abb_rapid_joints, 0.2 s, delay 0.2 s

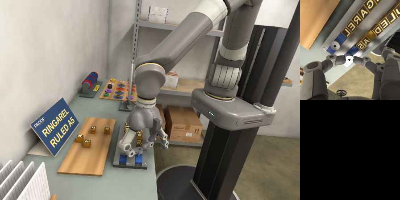R joints -49 29 -35 118 13 48 146, 503 152 40, 0 0 -100, -94 -33 0, 18, tips 0 -24 157, 30 95 176, 0 18 160, -30 97 176. Torso joints 683. Base. Camera 726 636 463, -40 -83 -39, -91 38 13
MoveAbsJ [-49.0,29.1,-35.4,117.7,13.0,47.8,145.5], vmax, fine, tool0;
g_MoveTo 18.1;
Set_thumb [0.0,-23.6,157.2];
Set_index [30.3,94.6,176.1];
Set_middle [0.0,17.8,159.8];
Set_ring [-30.3,97.4,175.6];
Set_torso [683.3];
Set_base [0.0,0.0,0.0];

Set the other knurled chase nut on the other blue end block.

MoveAbsJ [-48.6,29.4,-35.2,117.7,13.5,47.4,145.1], vmax, fine, tool0;
g_MoveTo 3.3;
Set_thumb [0.0,-19.2,155.1];
Set_index [30.3,94.7,176.0];
Set_middle [0.0,11.0,157.0];
Set_ring [-30.3,97.0,175.8];
Set_base [0.2,0.0,0.0];
